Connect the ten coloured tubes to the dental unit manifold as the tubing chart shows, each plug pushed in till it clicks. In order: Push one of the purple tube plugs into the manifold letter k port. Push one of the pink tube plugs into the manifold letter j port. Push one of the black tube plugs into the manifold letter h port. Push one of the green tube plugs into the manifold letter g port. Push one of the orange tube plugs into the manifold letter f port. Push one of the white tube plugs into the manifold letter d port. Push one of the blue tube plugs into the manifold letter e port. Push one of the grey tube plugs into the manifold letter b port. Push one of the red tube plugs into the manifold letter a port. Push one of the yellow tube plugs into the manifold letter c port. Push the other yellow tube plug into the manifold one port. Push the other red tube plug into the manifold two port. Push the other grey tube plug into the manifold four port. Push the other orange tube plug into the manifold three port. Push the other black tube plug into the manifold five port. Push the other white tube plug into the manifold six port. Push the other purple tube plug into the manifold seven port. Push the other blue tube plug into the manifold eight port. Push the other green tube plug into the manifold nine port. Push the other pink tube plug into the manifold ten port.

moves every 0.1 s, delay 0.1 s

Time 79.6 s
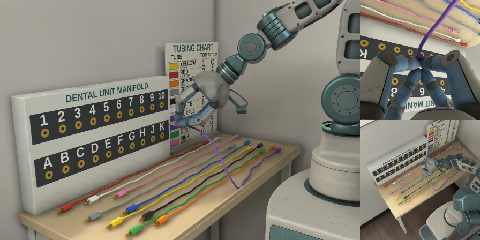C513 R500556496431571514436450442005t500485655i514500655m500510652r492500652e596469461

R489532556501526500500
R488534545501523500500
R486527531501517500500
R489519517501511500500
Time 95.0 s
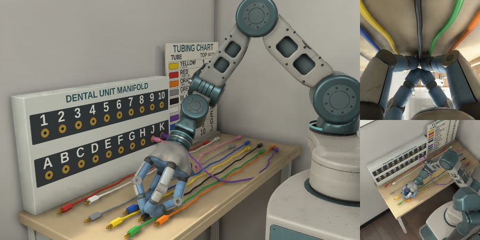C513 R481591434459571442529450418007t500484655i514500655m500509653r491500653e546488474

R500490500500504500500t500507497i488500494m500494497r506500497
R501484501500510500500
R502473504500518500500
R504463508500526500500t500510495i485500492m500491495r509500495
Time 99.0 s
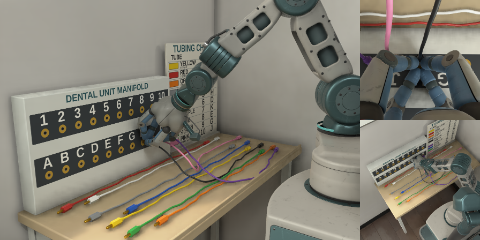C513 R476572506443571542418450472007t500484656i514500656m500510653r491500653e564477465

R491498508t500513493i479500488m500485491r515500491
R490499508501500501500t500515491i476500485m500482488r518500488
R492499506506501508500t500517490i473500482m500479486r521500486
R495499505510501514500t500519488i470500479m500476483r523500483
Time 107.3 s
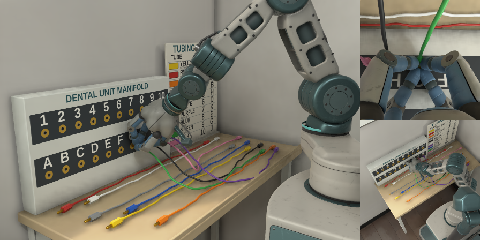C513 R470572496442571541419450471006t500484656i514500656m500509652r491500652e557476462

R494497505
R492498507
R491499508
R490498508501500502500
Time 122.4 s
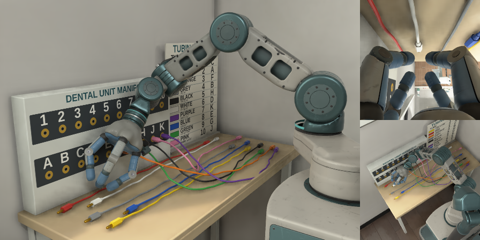C513 R452583454461571442531450419032t500474657i526500657m500526657r475500657e532498484

hold
R495509496499500500500
R492517493
R492519493
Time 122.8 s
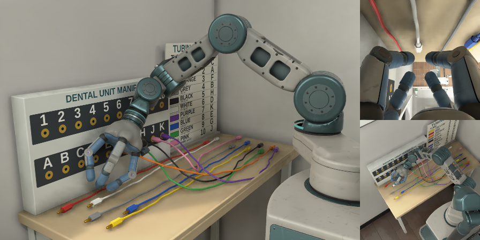C513 R451585453461571441531450419032t500474657i526500657m500526657r475500657e530500484

R496514495t500505500i495500500m500495500r504500500e497511498
R498509497e498509499
R499507498t500505500i495500500m500495500r504500500
R499504499t500504500i495500500m500495500r504500500
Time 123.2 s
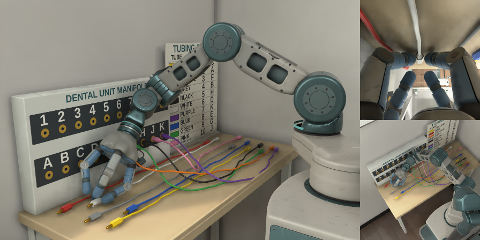C513 R449591451461571441531450419024t500479657i522500658m500522657r478500657e528504484

R500503500t500501500i499500500m500499500r500500501
R500503500t500509495i486500493m500486493r513500493
Rt500518490i474500484m500475485r525500485
Rt500520489i471500482m500473483r527500483
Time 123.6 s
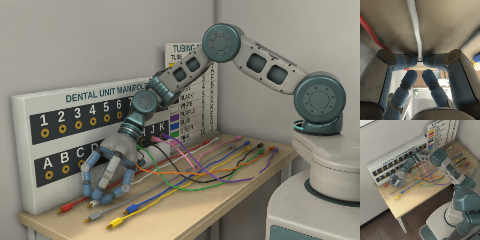C513 R449592451461571441530450419007t500483656i517500656m500509652r489500652e528504484

Rt500520489i470500481m500479486r521500486
R499498499t500520488i468500479m500478485r523500485
R500495499499500501500t500520488i468500478m500478484r523500484
R501493498499503501500
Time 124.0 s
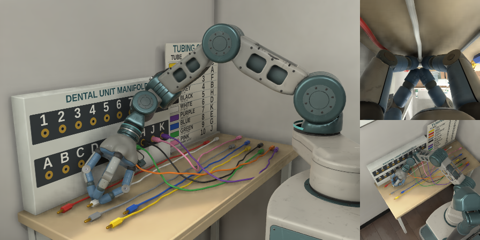C513 R449591451461571441530450419004t500485655i516500656m500508652r491500652e528503484

R503492498500508500500
R506488496500516500500
R509483494500523500500
R511479495500529500500
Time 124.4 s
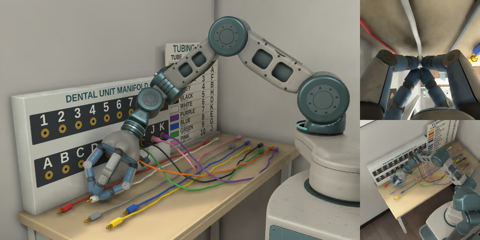C513 R451586450448570451512450415004t500485655i516500656m500508652r491500652e537495478

R512477495500532500500
R512477497501533500500
R512476499501533500500
R511477502501533500500
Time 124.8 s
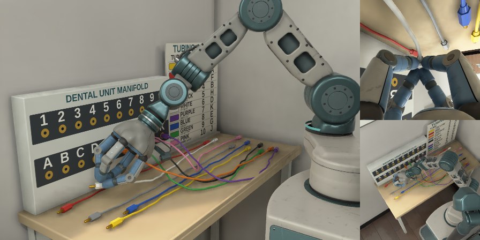C513 R455578449433570476477450417004t500485655i516500656m500508652r491500652e552481464

R509478506501533499500
R505482513500533499500
R501487518500533500500e502500480
R496496520501534500500e488508478
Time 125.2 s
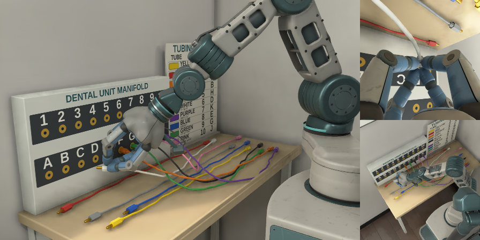C513 R458569454430571508442449436004t500485655i516500656m500508652r491500652e558477455

R492502521501533500500
R489507518501528500500
R489509516501521500500
R492508512501513500500
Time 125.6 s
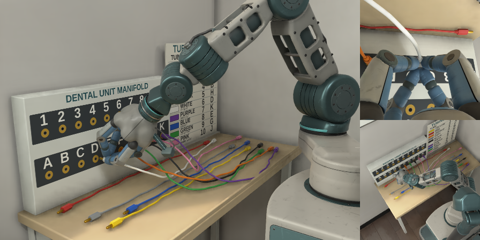C513 R455570463439571536421449465004t500485655i516500656m500508652r491500652e548482448

R494506507500507500500
hold
R499501501
hold
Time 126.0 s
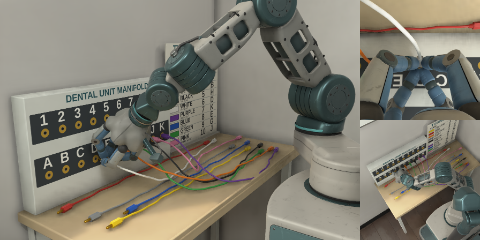C513 R453572466443570542418449473004t500485655i516500656m500508652r491500652e545483447

R500500500
hold
R499500501
R496501504
R494502506
R495501505
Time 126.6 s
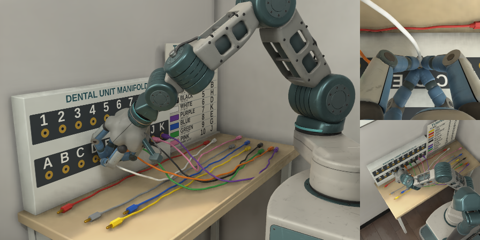C513 R452572467443570542418449473004t500485655i516500656m500508652r491500652e543484448

R496500503
R496499502
R495499503
R495499504
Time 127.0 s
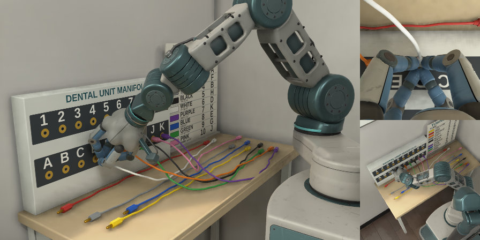C513 R450573468443570542418449473004t500485655i516500656m500508652r491500652e542484449

R495498505
R494497507
R492498508
R490498510
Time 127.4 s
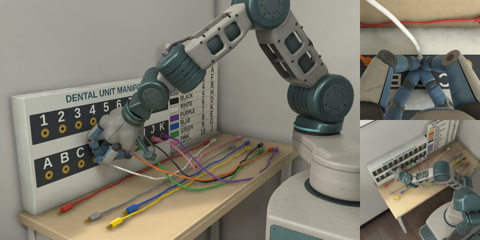C513 R449572469443571541418450473003t500486655i514500655m500508652r491500652e541484449

R490499510504500505500
R494500508509501512500
R497500505510501514500
hold
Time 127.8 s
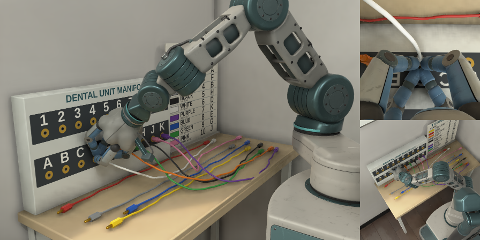C513 R448572470437563546422445469004t500485655i515500655m500508652r491500652e540487446

R495499507502500504500
hold
hold
R497499504i470500479
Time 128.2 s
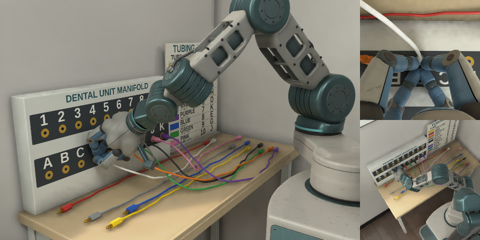C513 R448572470435560547424443467004t500485655i515500655m500508652r491500652e541487446

R499499501t500513493i478500487m500486491r515500491
R500500500t500500499i496500497m500503500r498500500
R501500499t500491502i509500502m500516505r486500505
R503500499t500489502i511500502m500516505r485500505
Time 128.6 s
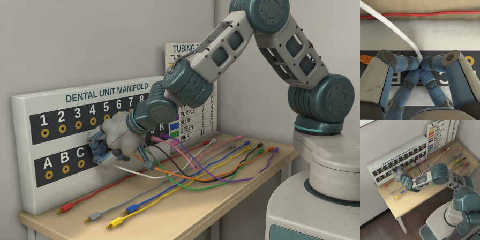C513 R448572470434559547425442467008t500484655i516500655m500511653r488500653e541487445

R505500498t500489503i512500503
R505497497i509500502m500508503r491500503
R506495495t500499501i502500501m500506502r493500502
R512492491501495500500t500501500i499500500m500502501r497500501
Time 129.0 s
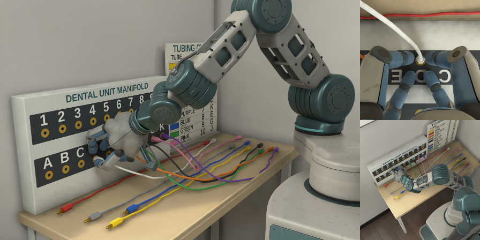C513 R450571468434558548425442467033t500473658i528500658m500525658r475500658e542486445

R517489488501489500500r500500499
R521488486501481499500t500501499m500499499
R522489484502474497500
R523491483502469497500r501500500
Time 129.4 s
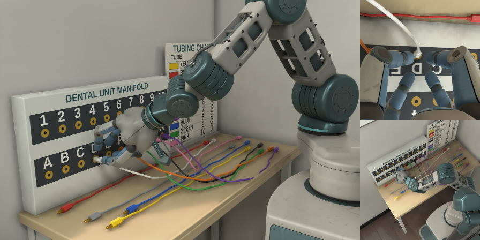C513 R457567463426558535433444452033t500474657i526500658m500526658r474500657e555478449

R523494482502466496500e541483528
R523498481502465496500
R521502480501465496500
R517510480500465495500
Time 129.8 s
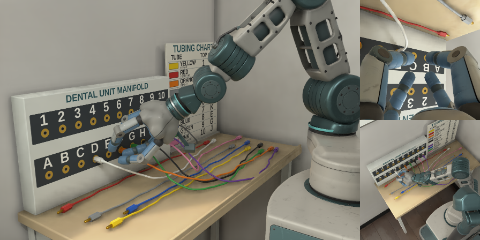C513 R467565454421561500460449424032t500474657i526500658m500525657r475500657e568473460

R514517483500464495500
R510522487500464495500
R506526491500465495500
R503527495499466495500
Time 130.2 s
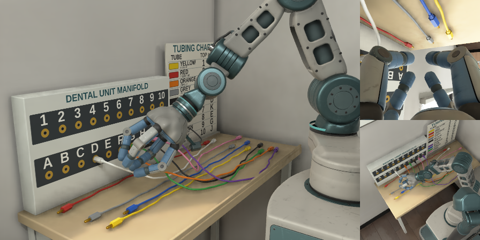C513 R472573446435567465498452412032t500474657i526500658m500525657r475500657e559477470

R501526498499470495500
R500520500499478496500
R500513500499486497500
R500506500500493498500
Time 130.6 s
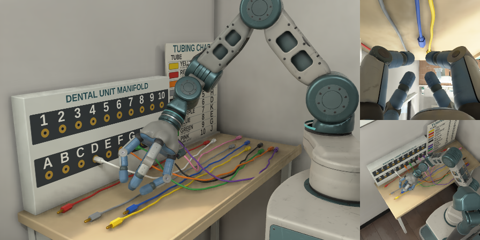C513 R473582445457570444527451417032t500474657i526500658m500525657r475500657e546486479

hold
hold
hold
R498508498
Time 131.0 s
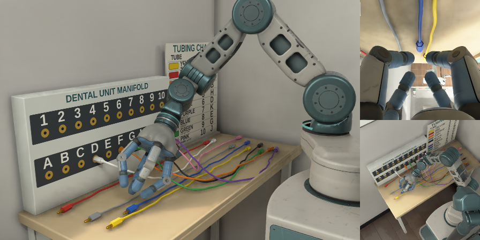C513 R474583444460571442530450418032t500474657i526500658m500525657r475500657e545487479

R496516495
R495518494
R496514495t500504500i494500499m500496500r505500500
R498509497e498509499
